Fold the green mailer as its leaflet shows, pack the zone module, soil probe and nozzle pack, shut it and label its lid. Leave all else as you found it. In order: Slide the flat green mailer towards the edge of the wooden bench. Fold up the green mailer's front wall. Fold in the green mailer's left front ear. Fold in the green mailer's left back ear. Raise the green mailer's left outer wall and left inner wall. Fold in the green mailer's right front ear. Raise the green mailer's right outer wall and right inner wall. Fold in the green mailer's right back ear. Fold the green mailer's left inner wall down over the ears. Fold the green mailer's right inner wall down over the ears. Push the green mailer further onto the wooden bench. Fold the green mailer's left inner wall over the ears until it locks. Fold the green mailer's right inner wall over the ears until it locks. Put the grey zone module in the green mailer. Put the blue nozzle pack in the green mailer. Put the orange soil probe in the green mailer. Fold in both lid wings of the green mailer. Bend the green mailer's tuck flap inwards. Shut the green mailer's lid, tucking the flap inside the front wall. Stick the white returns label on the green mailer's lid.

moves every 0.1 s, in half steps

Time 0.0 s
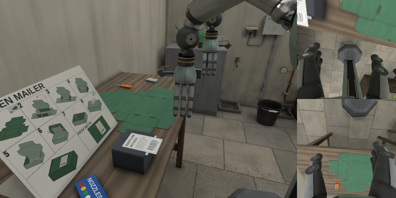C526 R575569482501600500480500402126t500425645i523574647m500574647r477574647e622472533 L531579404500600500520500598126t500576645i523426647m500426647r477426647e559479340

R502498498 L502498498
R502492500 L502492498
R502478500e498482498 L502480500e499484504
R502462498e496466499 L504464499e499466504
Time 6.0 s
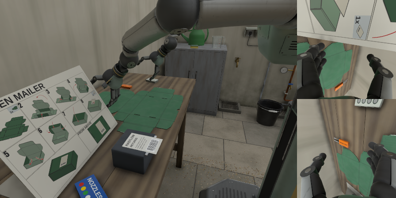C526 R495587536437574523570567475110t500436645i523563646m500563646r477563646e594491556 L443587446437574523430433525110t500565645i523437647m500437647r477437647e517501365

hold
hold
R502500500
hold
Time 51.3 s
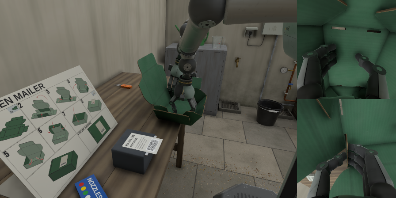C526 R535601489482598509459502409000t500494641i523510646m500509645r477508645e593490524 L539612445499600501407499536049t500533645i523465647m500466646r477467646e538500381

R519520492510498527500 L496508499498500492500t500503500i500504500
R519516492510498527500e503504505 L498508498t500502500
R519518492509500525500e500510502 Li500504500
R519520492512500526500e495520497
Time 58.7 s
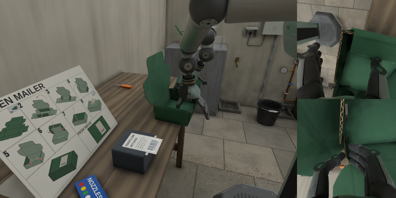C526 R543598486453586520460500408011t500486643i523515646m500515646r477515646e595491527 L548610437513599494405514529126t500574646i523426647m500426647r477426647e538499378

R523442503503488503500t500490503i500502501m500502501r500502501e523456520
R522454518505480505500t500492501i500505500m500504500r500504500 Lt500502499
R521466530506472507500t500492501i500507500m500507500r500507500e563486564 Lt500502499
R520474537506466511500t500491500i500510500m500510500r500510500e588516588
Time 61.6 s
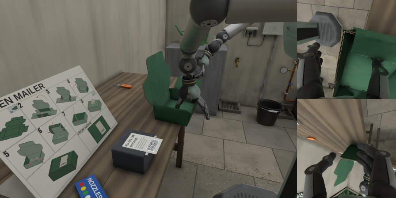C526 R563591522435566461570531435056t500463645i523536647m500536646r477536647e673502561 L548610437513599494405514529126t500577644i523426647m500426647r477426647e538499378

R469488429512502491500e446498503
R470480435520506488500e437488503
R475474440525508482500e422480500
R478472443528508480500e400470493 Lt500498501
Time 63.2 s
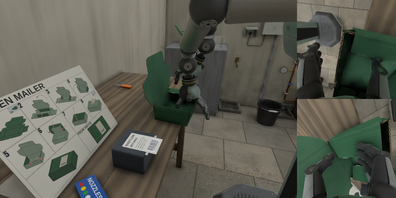C526 R541591472462591518565540435056t500463645i523532645m500536646r477537646e590490520 L548610437513599494405514529126t500576645i523426647m500426647r477426647e538499378

R486558484505482493500r500501500
R487562497504478489500i500508502r500499500 Lt500497501
R493560506503478487500i500508502r500499500
R500552510501482487500i500508502e500520500
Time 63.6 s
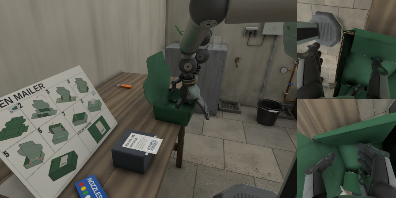C526 R539603469467593515576536446056t500463645i523532645m500536646r477537646e587497516 L548610437513599495405514529126t500576645i523426647m500426647r477426647e538499378

R502536512i500510502
R503522516502496498500i500512503
R506518517i500513503 L498514490
Ri500515503
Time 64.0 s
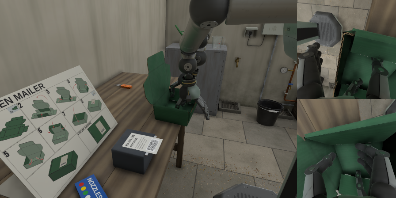C526 R538605469469594513580533449056t500463645i523531644m500536646r477537646e587498515 L548610436513599495406514530126t500576645i523426647m500426647r477426647e538500378

Ri500516504
R505508513502500502500i500517504 Lt500496501
R500494508500504502500i500518504
R502480510498508502500i500519503
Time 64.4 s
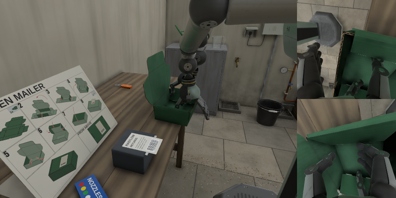C526 R538604469469594514578533448056t500463645i523535647m500536646r477537646e587497515 L548610436513599495406514530126t500576644i523426647m500426647r477426647e538499378

R512470518497514505500
R520466524495520507500 Lt500497502
R518470527491526508500i500502499
R516478525491530508500i500498499
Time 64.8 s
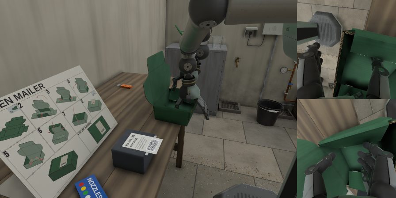C526 R541598473467593515568534435056t500463645i523550648m500536646r477537646e590494521 L548610437513599495405514529126t500576645i523426647m500426647r477426647e538499378

R513486522491532506500i500495499
R510492516489532506500i500492499
R507498515489532506500i500491499
R504502511491526504500i500490499
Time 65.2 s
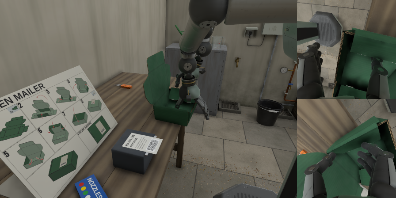C526 R543596477466593516547531418056t500463645i523545647m500536646r477537646e593495526 L548610437513599495405514529126t500575645i523426647m500426647r477426647e538499378

R503508505i500490499 Lt500497501
R500514500i500491499
R500518500500500500500i500491499
R500518500i500492500
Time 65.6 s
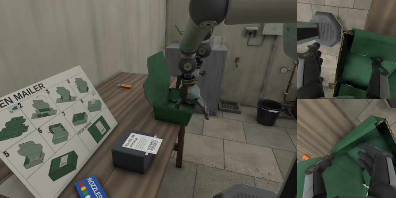C526 R543598478466593515542529414057t500462645i523538646m500536646r477537646e594497526 L548610437513599495405514529126t500576645i523426647m500426647r477426647e538499378

R500522502e495508497
R501524504
Lt500496502
R499522506t500502501i500497501
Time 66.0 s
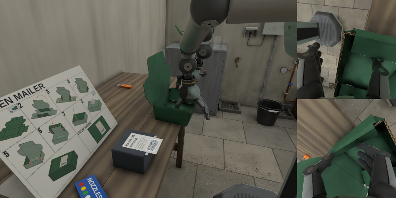C526 R543598477465592516541531414059t500460644i523535646m500536646r477537646e593497525 L548610436514599495406515529126t500577644i523426647m500426647r477426647e538499378

hold
Rt500503502i500498501
Lt500495503
Rt500504502i500499500
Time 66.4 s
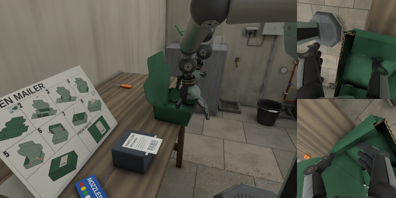C526 R543598477464592517541532414059t500460645i523535647m500536646r477537646e593497525 L548610436513599495406514529126t500577645i523426647m500426647r477426647e538499378

Ri500499500 L498512492496498491500t500494502
R497520505495504495500 L497506497496502491500
R497518503491508494500t500504501i500499500 L498500500496506491500
R495518503488510492500 L501496506496506491500
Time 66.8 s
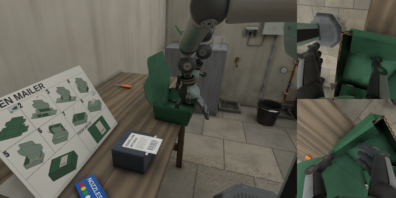C526 R543598477465592517537531412058t500461645i523535647m500536646r477537646e593497525 L547610436514599493406515532126t500575645i523426647m500426647r477426647e538499379

R494516501488510492500t500504501 L504496507
R496516501488510492500i500499500 L503498503t500498501
R496516501489510494500i500500501
Ri500501500 Lt500501500
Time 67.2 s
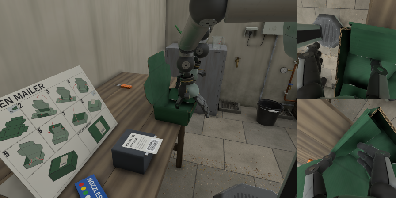C526 R542597477468593516530526408057t500462645i523535647m500536646r477537646e593497525 L548609438517598492407518533126t500572646i523426647m500426647r477426647e538499381

hold
hold
Lt500501499
R502518500495496495500
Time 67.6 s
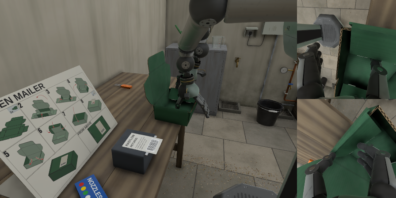C526 R541597477468593516529526408056t500462645i523536647m500536646r477537646e593497525 L548609437517598492407519533126t500573646i523426647m500426647r477426647e538499381

R504520499499490496500 Lt500502499
R506522501501482496500t500502501 L498500500
R506522501503478495500 Lt500502499
R506522501503478497500 Lt500502499
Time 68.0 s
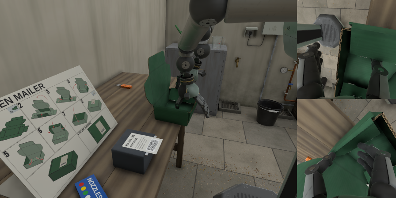C526 R542598477467593517538530412057t500462645i523537647m500536646r477537646e593497524 L548609437517598492408519533126t500574645i523426647m500426647r477426647e538499381

R506520501503480495500
R507520503503480495500t500503500 Lt500502499
R507520503503480495500t500504500 Lt500502499
R507520503503482493500
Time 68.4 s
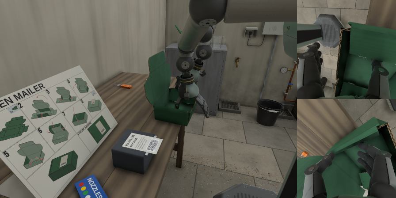C526 R543598478464592518548534419059t500459645i523537647m500536646r477537646e593497524 L548609437517598492408519533126t500575645i523426647m500426647r477426647e538499381

R505518503501488494500t500504500m500499500
Rt500506499i500497500m500497500r500497500 Lt500502500
R502516502497494495500t500510499i500495500m500496500r500495500
Rt500512498i500494499m500495499
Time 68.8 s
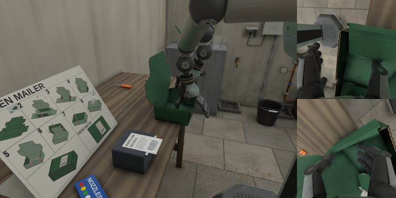C526 R543599478464592517551535421058t500459645i523538647m500534646r477535646e593496525 L548609437517598492408519533126t500577645i523426647m500426647r477426647e538499381

Rt500511499m500497500
Rt500509500i500495500m500499500 L500494500500498500500
Rt500507500i500495500m500502500r500501500 L494476501500494500500t500501499
Rt500506500i500496500m500503500r500502500 L487460499498490500500t500500499
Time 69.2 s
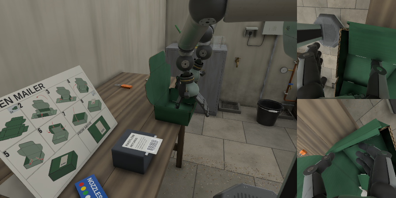C526 R543599478464592517551535421055t500460644i523538647m500532646r477532646e593496525 L548607438518598492407519532126t500576645i523426647m500426647r477426647e538498380

Rt500505500i500497500 L479456488498488500500e499468486
Rr500502500 L472460475498488500500
R507516503 L467464470498488502500t500504498
Rt500506500i500497500 L472466475500490500500t500502500
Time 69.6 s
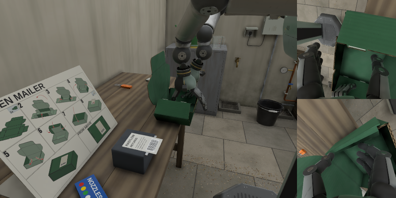C526 R543599478464592517552535422058t500459644i523537647m500534646r477534646e593496525 L542598434517598492405519525126t500576644i523426647m500426647r477426647e537491375

Rt500509500i500496500m500499500r500499500 L477466480498492500500t500500501
Rt500510500r500498500 L480470482498494500500t500499501
Rt500511500m500498500 L484476483498496500500
Rt500510500m500499500 L488486482t500499500
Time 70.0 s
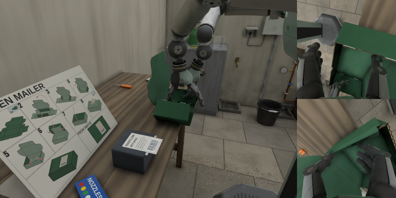C526 R543599478464592517552535422057t500459644i523537647m500534646r477533646e593496525 L537592430517598492404519520126t500576645i523426647m500426647r477426647e537487370

Rt500509500 L496504491
Rt500508500m500501500r500501500 L500516500
Ri500497499 L501522504
Rt500507500 L505526505
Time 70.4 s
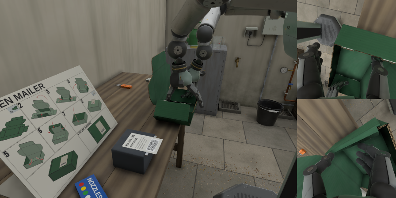C526 R543599478464592517552535422057t500458644i523536647m500534646r477533646e593496525 L537593429516598492403517520126t500576645i523426647m500426647r477426647e537488370

L508526510
Rt500508500i500498500 L511526514
Rt500510500i500498500 L513532514
L517540511500504490500
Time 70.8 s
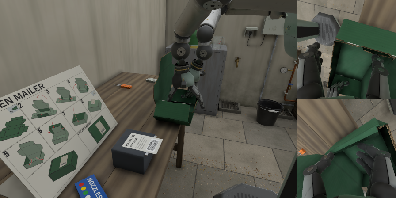C526 R543599478464592517552535422058t500458644i523536646m500534646r477534646e593497525 L539595432512599493403514520126t500579643i523426647m500426647r477426647e537489372

Rm500499500 L518552506
L514540509500504492500
Rt500508500m500500501 L516532509
Rt500506500i500498500m500501500 L514526507500502498500
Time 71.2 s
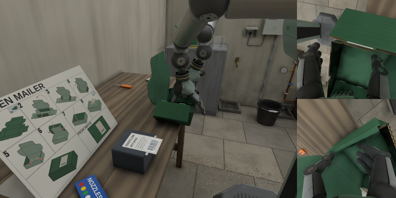C526 R543599478464592517552535422056t500459644i523536646m500533646r477534646e593496525 L542605433517598492404518522126t500576645i523426647m500426647r477426647e537496376

Rt500505500i500499500r500501500 L509514504
Rm500501500 L504504501
Rt500504500m500501500
Rt500505500
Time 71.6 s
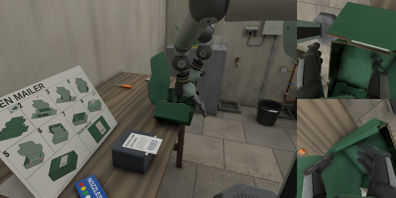C526 R543599478464592517552535422058t500459644i523536646m500534646r477534646e593496525 L543607434518598492404519523126t500576645i523426647m500426647r477426647e537497377

Rt500506500
R504514501t500507500i500499500 L500498500
Rt500508500m500499500 L500466500502500500500
L498424498506496499500e500452473
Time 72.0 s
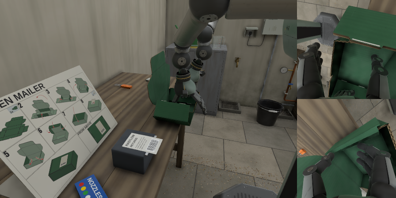C526 R543599478464592517552535422058t500459644i523535646m500535646r477534646e593496525 L543604434518598493404519523126t500576645i523426647m500426647r477426647e537496375

L497402495508494498500
Rt500507500 L496398489507494496500
L487412470511496494500
L478434445517500492500
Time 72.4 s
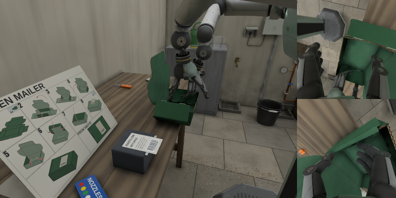C526 R543599478464592517552535422058t500459644i523536646m500534646r477534646e593497525 L541581429521598502404520521126t500576645i523426647m500426647r477426647e538484362

L472472424521500492500
Rt500506500m500501500 L470510414522500489500
L474542424523500491500e520534400
L479562441521500492500e516540431
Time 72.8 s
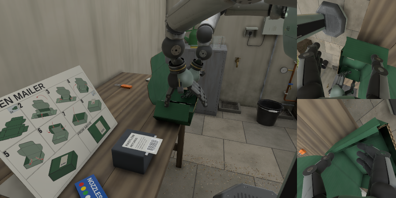C526 R543599478464592517552535422059t500458644i523535646m500535646r477534646e593497525 L534585412528594519406523525126t500576645i523426647m500426647r477426647e541487337

Rt500507500 L485574458517500492500
Rt500508500i500499500m500499500r500499500 L489578468515500495500
L498556492510500498500
L509518525
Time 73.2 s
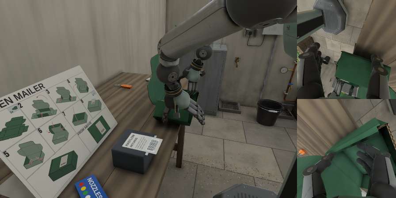C526 R543599478464592518552535422058t500458644i523535646m500534646r477534646e593496525 L533599408531591527407524527126t500576645i523426647m500426647r477426647e543496330

L518488545498500502500
L521474549495500503500
L518474547491500504500
Rt500507500r500501500 L518480547487500505500
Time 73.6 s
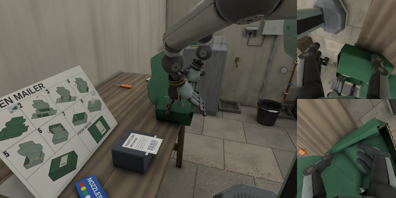C526 R543599478464592517552535422058t500458644i523535646m500534646r477534646e593496525 L536595417529593524406523526126t500576645i523426647m500426647r477426647e541495337

Rm500501500 L515486544485500505500
L514488538485500505500e487482564
L511490532483500506500e487476564
L510490527479500508500e490482570
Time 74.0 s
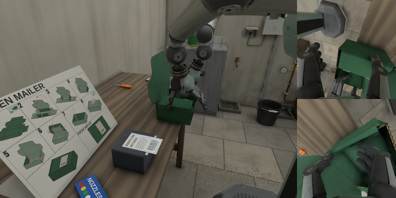C526 R543599478464592517552535422059t500458644i523535646m500534646r477534646e593496525 L539592424525596512405522522126t500576645i523426647m500426647r477426647e538491350

Rt500508500m500499500r500499500 L510496527479502508500e493488573
Rt500509500 L510504527479502508500
Rt500510500i500499500 L510510527483504506500t500499501
L510514529487504505500
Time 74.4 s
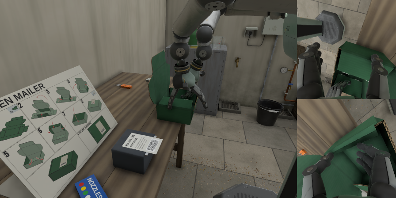C526 R543599478464592518552535422060t500457644i523534646m500534646r477534646e593497525 L540593427519598497403519517126t500576645i523426647m500426647r477426647e537489365

Rt500512500i500499500m500499500r500499500 L513520530493504504500
Rt500511500m500498500 L514526530
L514536530t500496501
L513546534
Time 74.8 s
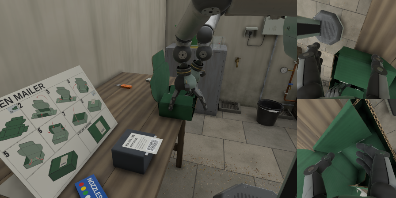C526 R544601478465592517553534422053t500462645i523533646m500532646r477533646e593497525 L542599433516598493403517516126t500576645i523426647m500426647r477426647e537492372

Rt500503500i500503500m500504500r500503500 L508550519
L505542505t500501500
Rr500503500 L505526495
Rt500498500 L505508495
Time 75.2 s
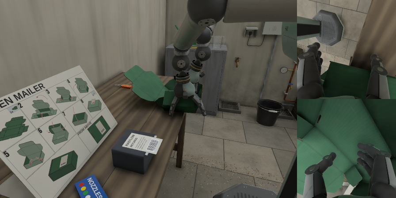C526 R544601478466593516553533422056t500463645i523536646m500536646r477536646e593498526 L543607435518598493403519518126t500576645i523426647m500426647r477426647e537498376

hold
hold
hold
R502498500
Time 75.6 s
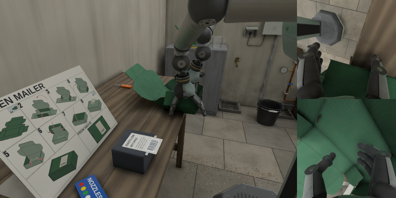C526 R544601478466593516554533422057t500462645i523536646m500536646r477536646e593497526 L543607435518598493404519519126t500576645i523426647m500426647r477426647e537498376

hold
L503500497
hold
hold
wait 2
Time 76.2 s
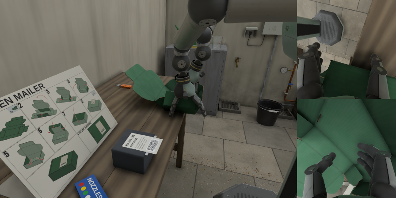C526 R544601478466593516554533422057t500462645i523536646m500536646r477536646e593497526 L543607435518598493403519519126t500576645i523426647m500426647r477426647e537498376

hold
hold
L503498497
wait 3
R508486500501486494500t500496500i500504500m500504500r500504500 L498494490
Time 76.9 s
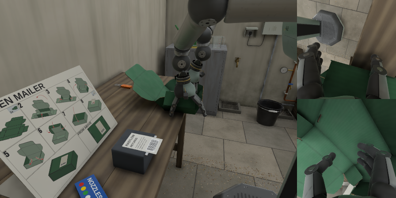C526 R544601478466593516554533422057t500462645i523536646m500536646r477536646e593497526 L543607435518598493403519519126t500576645i523426647m500426647r477426647e537498376

R515474501501472485500t500493500i500507500m500507500r500507500 L495488478
R515470503501466484500t500490500i500510500m500510500r500510500 L497484474
R516470501501466484500t500489500i500511500m500511500r500511500 L495486477
R518472500501466484500t500491500 L497492486
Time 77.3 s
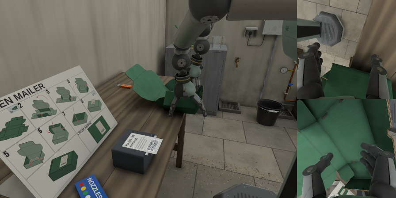C526 R547595478474596509574526437075t500454645i523545646m500546647r477546647e597492529 L542604430517598493403518519126t500576645i523426647m500426647r477426647e537496371

R522476499500468482500i500505500r500505500
R534488497497472478500 L502498500
R545500492494474473500
R551506491494476473500
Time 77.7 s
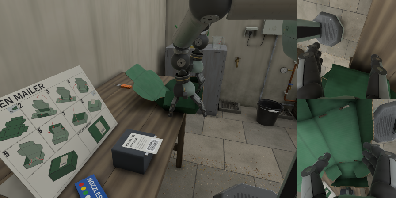C526 R554593477490599502589510456084t500448645i523550646m500550647r477550647e598489531 L542604430518598493403519519126t500576645i523426647m500426647r477426647e537496370

R549512490494478473500e492502490
R535534491495484477500
R515552493497490484500
R503562497496492489500
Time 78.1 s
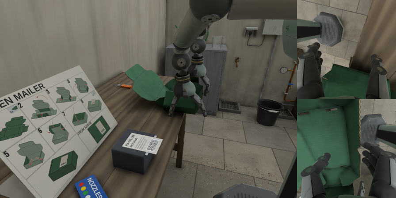C526 R562600475507600498594493467084t500448645i523550646m500550646r477550647e596493529 L542604429518598493403519519126t500576645i523426647m500426647r477426647e537496371

R496560499496494491500
R488544502499496494500
R477522505500498498500 L502498500
R469508509 L494498501
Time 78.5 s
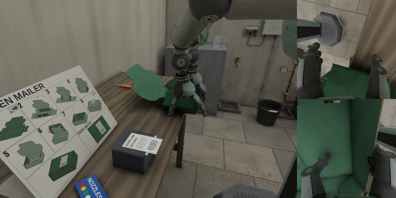C526 R558609476512599496595487471084t500448645i523550646m500550646r477551647e593499525 L541604430518598493403519519126t500576645i523426647m500426647r477426647e537496371

R464502512 L482498504
R456500515500502502500 L475496507
R450500517500504500500i500500501 L471496508
R446500517r500499500 L467496509
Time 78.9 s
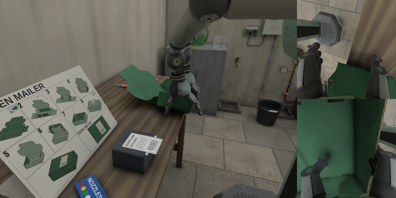C526 R549610479512599496594487469084t500448645i523551646m500550646r477551646e590500521 L536604431518598493404519519126t500576645i523426647m500426647r477426647e537495373

R446498517500502500500 L465496509
R450498517500502502500i500499500 L465496509
R456498515500502502500 L465496509
R460498513500502502500 L467496509
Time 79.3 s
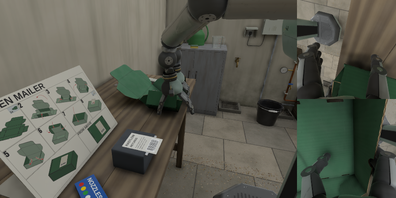C526 R537610483512599496594488468084t500448645i523551647m500550646r477551646e587501515 L528603434518598493404519519126t500576645i523426647m500426647r477426647e538496377

R462498512500502500500 L471496508
R468500511500502500500 L475496507
R475500509 L481496506
R487498505 L489496504
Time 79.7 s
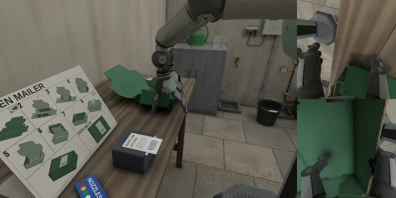C526 R530610486512599495593487467084t500448645i523551647m500550646r477551646e584502509 L522603435518598493404519518126t500576645i523426647m500426647r477426647e538496381

hold
hold
hold
hold
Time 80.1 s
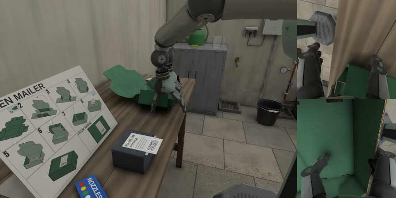C526 R529610486511599496594488467084t500448645i523551647m500550646r477551646e584502509 L521602436518598493404519519126t500576645i523426647m500426647r477426647e538496382

hold
R504498501
R506498501
R506498501
hold
